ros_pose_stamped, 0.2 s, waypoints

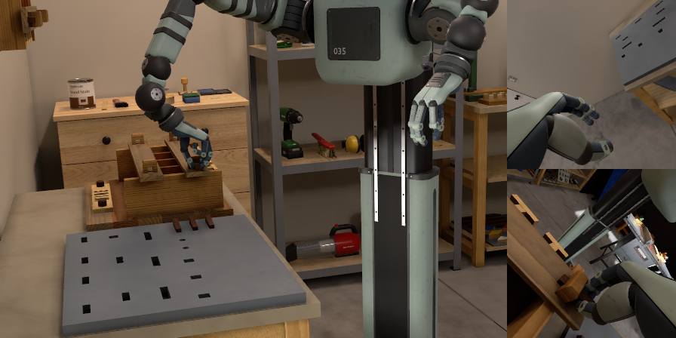R 402 -286 140, -2 1 -100, -77 64 2, 7, tips 13 29 104, 19 49 105, 6 49 105, -9 36 47. L 473 347 269, 0 0 -100, -98 19 0, 35, tips 13 -16 104, 20 -63 105, 5 -63 105, -8 -34 55. Base. Camera 1725 906 540, -77 -59 -23, -60 80 -5
right_pose: {position: {x: 0.4017, y: -0.2855, z: 0.1400}, orientation: {x: 0.425, y: -0.905, z: -0.008, w: 0.008}}
right_gripper: {position: 0.0071}
right_thumb: {thumb_x: 0.0128, thumb_y: 0.0290, thumb_z: 0.1042}
right_index: {index_x: 0.0194, index_y: 0.0485, index_z: 0.1054}
right_middle: {middle_x: 0.0057, middle_y: 0.0490, middle_z: 0.1048}
right_ring: {ring_x: -0.0088, ring_y: 0.0362, ring_z: 0.0470}
left_pose: {position: {x: 0.4732, y: 0.3471, z: 0.2693}, orientation: {x: -0.638, y: 0.770, z: 0.000, w: 0.002}}
left_gripper: {position: 0.0346}
left_thumb: {thumb_x: 0.0128, thumb_y: -0.0158, thumb_z: 0.1041}
left_index: {index_x: 0.0198, index_y: -0.0626, index_z: 0.1053}
left_middle: {middle_x: 0.0052, middle_y: -0.0633, middle_z: 0.1054}
left_ring: {ring_x: -0.0082, ring_y: -0.0339, ring_z: 0.0550}
base: {forward: 0.0000, left: 0.0000, turn_left: 0.000}

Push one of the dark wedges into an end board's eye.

right_pose: {position: {x: 0.3996, y: -0.2884, z: 0.1403}, orientation: {x: 0.425, y: -0.905, z: -0.009, w: 0.005}}
right_gripper: {position: 0.0000}
right_thumb: {thumb_x: 0.0138, thumb_y: 0.0416, thumb_z: 0.0996}
right_index: {index_x: 0.0184, index_y: 0.0416, index_z: 0.1034}
right_middle: {middle_x: 0.0047, middle_y: 0.0440, middle_z: 0.1028}
left_pose: {position: {x: 0.4730, y: 0.3470, z: 0.2695}, orientation: {x: -0.638, y: 0.770, z: 0.000, w: 0.002}}
left_gripper: {position: 0.0344}
left_thumb: {thumb_x: 0.0129, thumb_y: -0.0158, thumb_z: 0.1041}
left_index: {index_x: 0.0198, index_y: -0.0622, index_z: 0.1053}
left_middle: {middle_x: 0.0052, middle_y: -0.0627, middle_z: 0.1054}
left_ring: {ring_x: -0.0083, ring_y: -0.0339, ring_z: 0.0551}
base: {forward: 0.0000, left: 0.0001, turn_left: 0.000}
